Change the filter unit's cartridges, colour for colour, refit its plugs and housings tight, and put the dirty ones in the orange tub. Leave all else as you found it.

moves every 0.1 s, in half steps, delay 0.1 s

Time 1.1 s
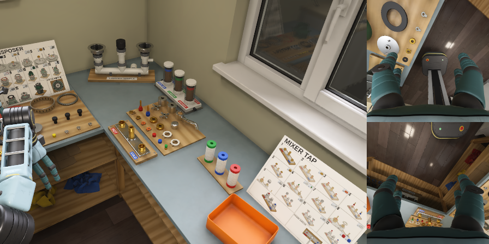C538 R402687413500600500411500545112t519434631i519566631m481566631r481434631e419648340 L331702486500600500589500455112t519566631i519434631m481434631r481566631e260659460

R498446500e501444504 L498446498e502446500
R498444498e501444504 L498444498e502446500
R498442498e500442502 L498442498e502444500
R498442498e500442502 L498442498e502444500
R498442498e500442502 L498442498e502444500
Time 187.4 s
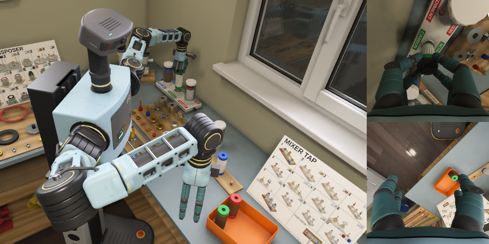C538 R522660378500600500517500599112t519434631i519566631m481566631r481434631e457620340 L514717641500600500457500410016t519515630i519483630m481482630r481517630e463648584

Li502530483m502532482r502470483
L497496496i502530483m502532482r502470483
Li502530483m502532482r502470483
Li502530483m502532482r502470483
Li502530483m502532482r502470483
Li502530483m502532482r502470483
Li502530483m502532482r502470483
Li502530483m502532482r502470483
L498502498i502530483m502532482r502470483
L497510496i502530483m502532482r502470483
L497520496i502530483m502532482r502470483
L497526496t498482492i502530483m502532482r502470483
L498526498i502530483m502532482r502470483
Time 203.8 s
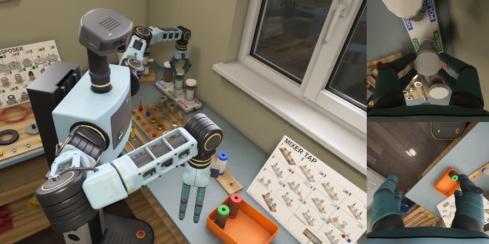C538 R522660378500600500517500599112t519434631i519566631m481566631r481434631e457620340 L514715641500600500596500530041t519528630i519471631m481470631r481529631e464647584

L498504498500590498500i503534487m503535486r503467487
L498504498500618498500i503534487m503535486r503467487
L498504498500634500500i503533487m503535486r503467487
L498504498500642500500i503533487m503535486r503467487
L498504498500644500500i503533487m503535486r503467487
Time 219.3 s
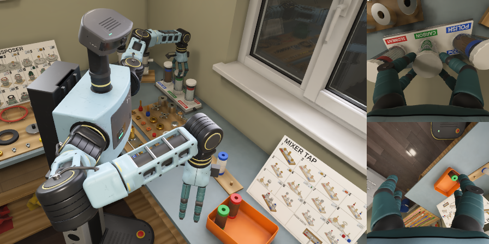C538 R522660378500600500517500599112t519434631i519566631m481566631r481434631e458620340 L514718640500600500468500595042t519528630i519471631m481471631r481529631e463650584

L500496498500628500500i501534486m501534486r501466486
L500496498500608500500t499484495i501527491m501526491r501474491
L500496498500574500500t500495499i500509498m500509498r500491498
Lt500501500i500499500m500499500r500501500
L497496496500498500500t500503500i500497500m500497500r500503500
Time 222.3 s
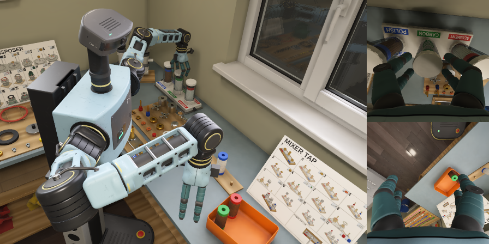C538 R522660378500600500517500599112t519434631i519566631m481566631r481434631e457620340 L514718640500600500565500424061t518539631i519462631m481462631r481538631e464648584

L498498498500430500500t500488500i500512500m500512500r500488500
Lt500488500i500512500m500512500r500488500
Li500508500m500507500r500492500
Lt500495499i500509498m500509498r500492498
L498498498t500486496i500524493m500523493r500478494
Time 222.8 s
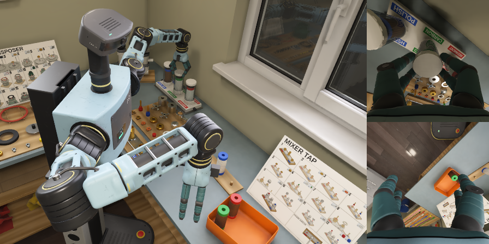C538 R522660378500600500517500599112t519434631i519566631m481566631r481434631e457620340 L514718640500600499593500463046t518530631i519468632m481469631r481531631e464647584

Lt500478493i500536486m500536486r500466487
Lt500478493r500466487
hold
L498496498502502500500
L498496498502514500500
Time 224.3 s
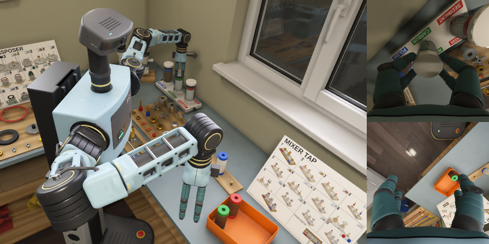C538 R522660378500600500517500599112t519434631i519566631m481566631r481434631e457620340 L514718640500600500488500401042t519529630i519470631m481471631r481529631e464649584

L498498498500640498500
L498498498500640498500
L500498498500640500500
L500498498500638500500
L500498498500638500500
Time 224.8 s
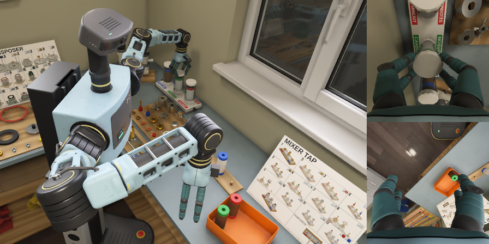C538 R522660378500600500517500599112t519434631i519566631m481566631r481434631e457620340 L514718640500600500412500452042t519529630i519470631m481471631r481529631e463649584

L500498498500638500500
L498498498500634500500
L498498498500616500500
L498496498500592500500
L498496498500568500500
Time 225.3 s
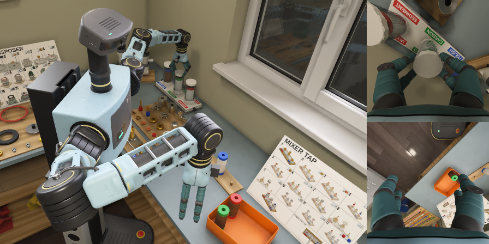C538 R522660378500600500517500599112t519434631i519566631m481566631r481434631e458620340 L514719640500600500407500537042t519529630i519471631m481471631r481529631e463649584

L498496498500550500500
L500496498500542500500
L500496498500538500500
L500496498500538500500
L498496498500536500500
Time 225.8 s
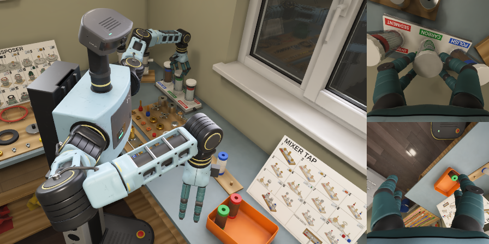C538 R522660378500600500517500599112t519434631i519566631m481566631r481434631e457620340 L514719640500600500423500564042t519529630i519470631m481471631r481529631e463649584

L498496498500536500500
L498496498500536500500
L498496498500536500500
L500496498500536500500
L500496498500536500500
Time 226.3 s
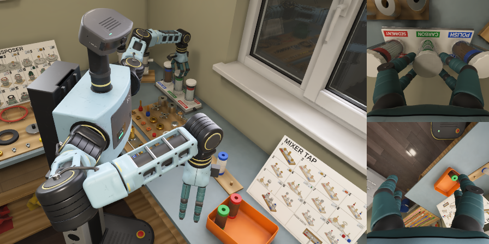C538 R522660378500600500517500599112t519434631i519566631m481566631r481434631e457620340 L514719640500600500444500583042t519529630i519470631m481471631r481529631e463649584

L500496498500536500500
L498496498500538500500
L498496498500538500500i501534486m501533487r501467487
L498496498500538500500
L498496498500538500500e498508500
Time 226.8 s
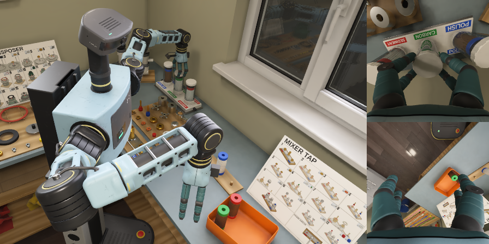C538 R522660378500600500517500599112t519434631i519566631m481566631r481434631e457620340 L514719640500600500463500593042t519529630i519470631m481471631r481529631e463649584

L498496498500538500500i501534487m501533487r501467487
L498496498500536500500i501534486m501533487r501467487
L498496498500530500500i501534486m501533487r501467487
L500496498500524500500i501534486m501533487r501467487
L500496498500518500500i501534486m501533487r501467487
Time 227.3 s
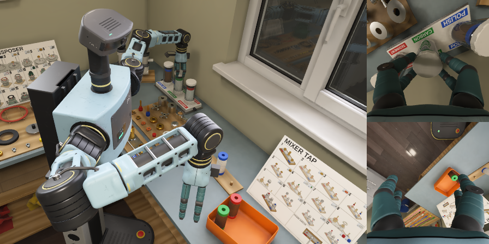C538 R522660378500600500517500599112t519434631i519566631m481566631r481434631e457620340 L514719640500600500487500599042t519528630i519470631m481471631r481529631e463650584

L498496498500516500500i502534486m502533487r502467487
L498498498500500500500i502534486m502533487r502467487
Li502534486m502532487r502467487
Li502534486m502532487r502467487
Li502534486m502532487r502467487
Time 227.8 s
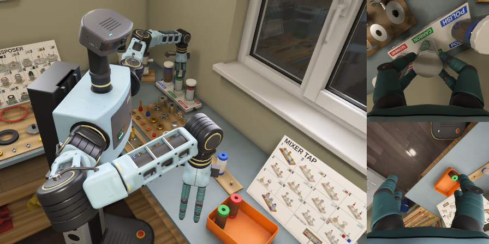C538 R522660378500600500517500599112t519434631i519566631m481566631r481434631e457620340 L514719640500600500489500599042t520528630i519470631m481472631r481529630e463650584

Li502534486m502533487r502467487
Li502534486m502533487r502467487
L498498498500506500500i502534486m502533487r502467487
L498498498500512500500i502534486m502532487r502467487
L498498498500514500500i502534486m502532487r502467487
Lt498480494i502534486m502532487r502467487
Li502534486m502532487r502467487
Li502534486m502532487r502467487
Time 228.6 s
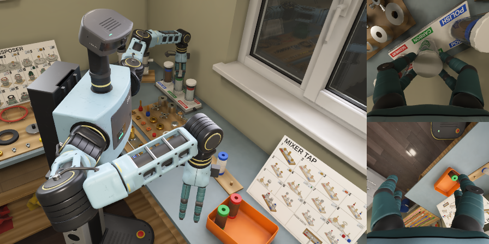C538 R522660378500600500517500599112t519434631i519566631m481566631r481434631e457620340 L514719640500600500493500600042t520528630i519470631m481472631r481529630e463650584

Li502534486m502532487r502467487
Li502534486m503532487r503467487
Li502533487m502531488r502469488
L498496498t499491498i501517496m501515496r501484496
Lt500501500i500499500m500499500r500501500
L498494498t500502500i500498500m500498500r500502500
L498492498t500504500i500496500m500496500r500504500
L498484498t499511500i500490500m500489500r500510500
L496474499t499513500i500489499m500488500r500511500
L496466501500508500500t499508501i500493500m500491500r500508500
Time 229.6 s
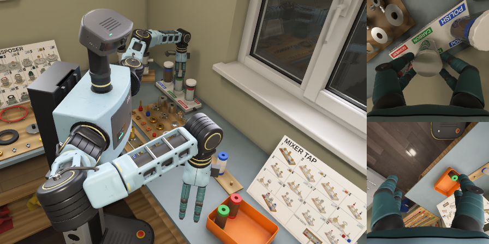C538 R522660378500600500517500599112t519434631i519566631m481566631r481434631e457620340 L514718641500600500495500600052t520533630i519465631m481467631r481534631e463650584

L494462503500516500500i500498500m500496500r500503500
L495464507500526500500
L493468509502532500500t499499500i500501500m500502500r500498500
L494474511502536500500t499497500i500505500m500506500r500494500
L493478509502536500500t499490499i500514499m500515499r500485499
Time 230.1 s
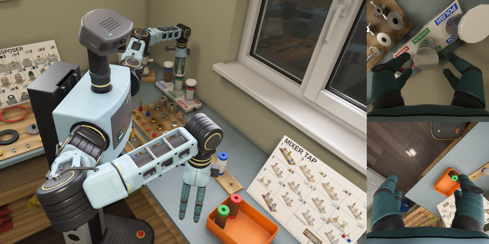C538 R522660378500600500517500599112t519434631i519566631m481566631r481434631e457620340 L513711642500600500507500600067t519541631i519459631m481459631r481541631e463649584

L493482509500532500500t500495500i500507500m500507500r500493500
L495488507500524500500t500501500i500498500m500497500r500503500
L496492503500516500500r500508501
hold
hold
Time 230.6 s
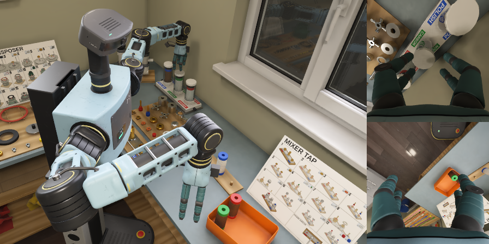C538 R522660378500600500517500599112t519434631i519566631m481566631r481434631e457620340 L513709643500600500526500597056t518537631i519465631m481465631r481534631e464649584

hold
hold
B499501500
B492507500
B481518500
B469528499
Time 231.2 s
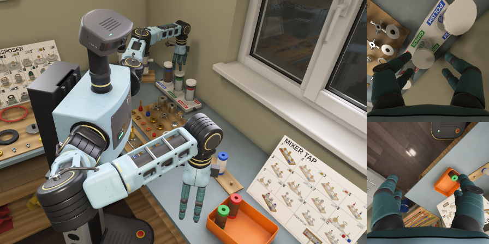C538 R522660378500600500517500599112t519434631i519566631m481566631r481434631e457620341 L512708644500600500528500596062t518539631i519461631m481461631r481539631e463649585

B463533499
B464532500
L498500502 B472526500
B484515500
hold
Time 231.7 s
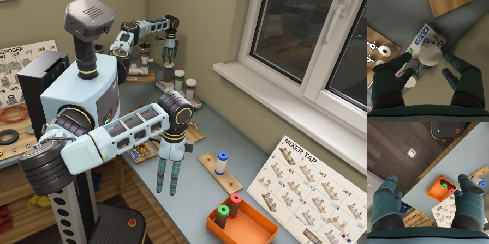C538 R506659399501600499517501599112t519434631i519566631m481566631r481434631e443620359 L496709664501600499528500596062t518539631i519461631m481461631r481539631e449649603

hold
hold
hold
hold
hold
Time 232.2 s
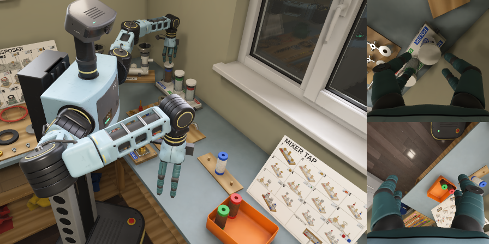C538 R507661397500600500517500599112t519434631i519566631m481566631r481434631e442620360 L498708663500600501528500596062t518539631i519461631m481461631r481539631e449649604

hold
hold
hold
hold
hold
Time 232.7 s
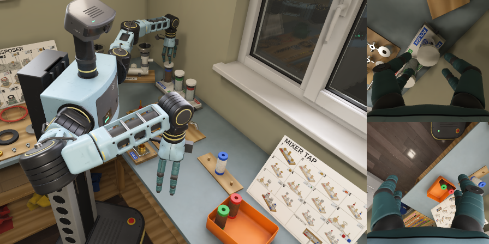C538 R507660398500600500517500599112t519434631i519566631m481566631r481434631e442620360 L497708664500600500528500596062t518539631i519461631m481461631r481539631e448649604

L498514500
L498528498
L500538498
L498542498
L498540498
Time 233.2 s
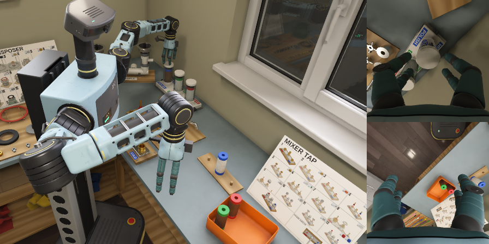C538 R507660398500600500517500599112t519434631i519566631m481566631r481434631e442620360 L497712664500600500528500596062t518539631i519461631m481461631r481539631e449650604

L496536499
L498524498
L498512498
hold
Lt500494500i500506500m500506500r500494500
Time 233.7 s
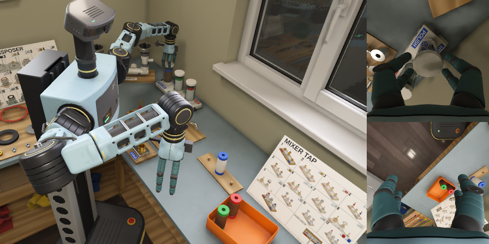C538 R507660398500600500517500599112t519434631i519566631m481566631r481434631e442620360 L497718664500600500528500596062t518539631i519461631m481461631r481539631e450651604

Lt500488500i500512500m500512500r500488500
Lt500488500i500512500m500512500
Lt500489500i500511500m500512500r500489499
Lt500495499i500508499m500507499r500492498
Lt500486496i500522494m500521494r500479494
Lt500477492i500534486m500533487r500467487
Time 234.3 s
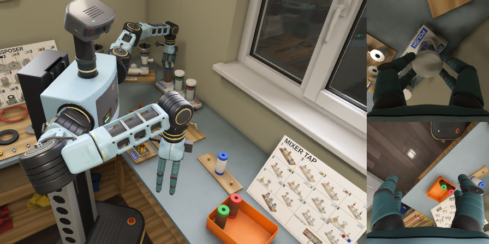C538 R507660398500600500517500599112t519434631i519566631m481566631r481434631e442620360 L497719664500600500528500596046t519531632i519469632m481469631r481530632e450651604

Lt500477492i500534486m500533487r500467487
hold
L497496496500492500500
L497496496500484500500
L497496496500472500500
L497496496500464500500
L497496496500458500500
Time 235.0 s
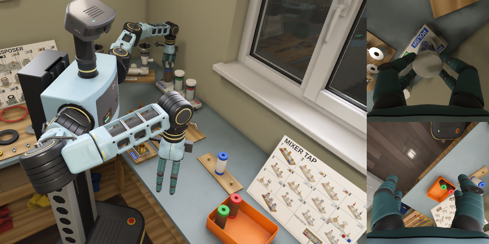C538 R507660398500600500517500599112t519434631i519566631m481566631r481434631e441620360 L497719664500600500522500598042t519529630i519471631m481471631r481529631e450651604

L497496496500458500500
L497496496500466500500
hold
hold
hold
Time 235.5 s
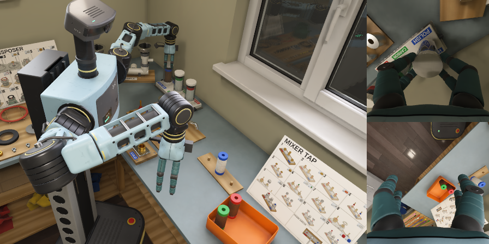C538 R507660398500600500517500599112t519434631i519566631m481566631r481434631e441620360 L497719664500600500501500600042t519529630i519471631m481471631r481529631e450650604

hold
hold
L497496496500482500500
L497496496500462500500
L497496496500426500500
L497496496500392500500
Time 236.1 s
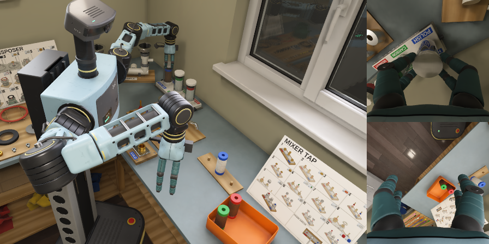C538 R507660398500600500517500599112t519434631i519566631m481566631r481434631e441620360 L497719664500600500495500600042t519529630i519471631m481471631r481529631e450650604

L497496496500368500500
L497496496500358500500
L497496496500354500500
L497496496500354500500
L497496496500352500500
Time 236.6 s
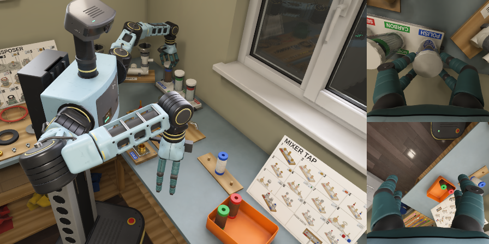C538 R507660398500600500517500599112t519434631i519566631m481566631r481434631e441620360 L497719664500600500421500562042t519529630i519471631m481471631r481529631e450650604

L497496496500352500500
L497496496500352500500
L499496496500354500500
L499496496500354498500
L499496496500354498500
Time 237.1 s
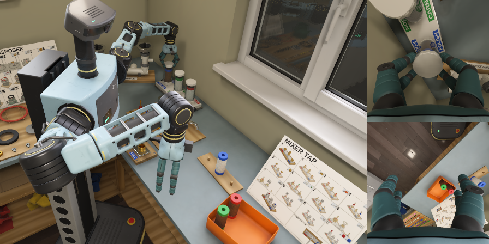C538 R507660398500600500517500599112t519434631i519566631m481566631r481434631e442620360 L497718664500600500405500468042t519529630i519471631m481471631r481529631e451649604

L499496496500352498500e500502502
L499496496500352500500
L499496496500352500500
L499496496500354500500
L499496496500354498500
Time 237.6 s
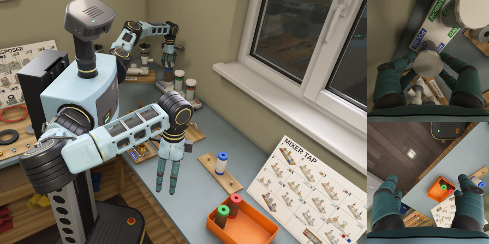C538 R507660398500600500517500599112t519434631i519566631m481566631r481434631e442620360 L497718664500600500475500403042t519529630i519471631m481471631r481529631e451649604

L499496496500354498500
L500496498500354498500
L500496498500354498500
L500496498500354500500t499479494i501534486m501532487r501468487
L500496498500354500500
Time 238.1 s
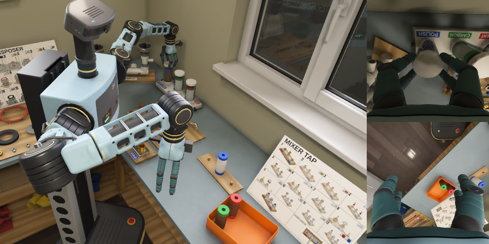C538 R507660398500600500517500599112t519434631i519566631m481566631r481434631e442620360 L497718664500600500567500426042t519529630i519471631m481471631r481529631e451648604

L500496498500354500500i501534486m501532487r501468487
L500496498500356498500i501534487m501532487r501468488
L500496498500370498500i501533487m501533487r501468488e498502500
L498496498500392500500t499484496i501526491m501525492r501475492
L498496498500426500500t500494499i500509498m500509498r500491498
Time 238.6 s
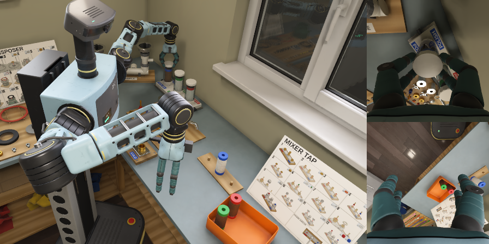C538 R507660398500600500517500599112t519434631i519566631m481566631r481434631e442620360 L497718664500600500599500514043t519529630i519471631m481471631r481529631e451648604

Lt500501500i500499500m500499500r500501500
L497496496502502500500t500503500i500497500m500497500r500503500
L497496496502538500500t500505500i500496500m500496500r500505500
L498496498500580500500t500508500i500493500m500493500r500509500
L498498498500610500500i500493500m500492500r500507500
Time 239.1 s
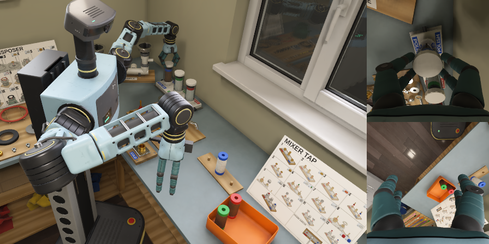C538 R507660398500600500517500599112t519434631i519566631m481566631r481434631e442620360 L497718664500600500593500537050t519533630i519467631m481468631r481532631e451648604

L498498498500632500500t500503500i500496500m500495500
L498500498500642500500m500498500r500501500
L498498498500644500500
L498498498500646500500
L498498498500646498500
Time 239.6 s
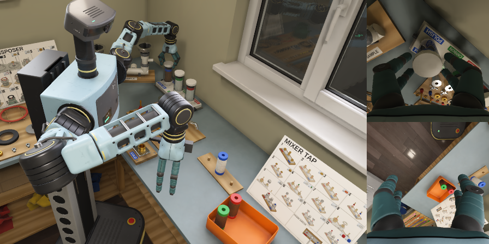C538 R507660398500600500517500599112t519434631i519566631m481566631r481434631e442620360 L497718664500600500590500456061t519538630i519462631m481462631r481538631e451648604

L498498498500646498500
L498498498500646500500
L498498498500646500500
L498498498500646500500
L498498498500646500500
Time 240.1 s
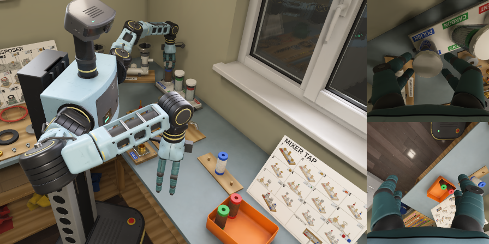C538 R507660398500600500517500599112t519434631i519566631m481566631r481434631e442620360 L497718664500600500512500401061t519538630i519462631m481462631r481538631e451649604

L498498498500646500500
L498498498500646500500e498510502
L498498498500646500500
L498498498500646500500
L498498498500646500500
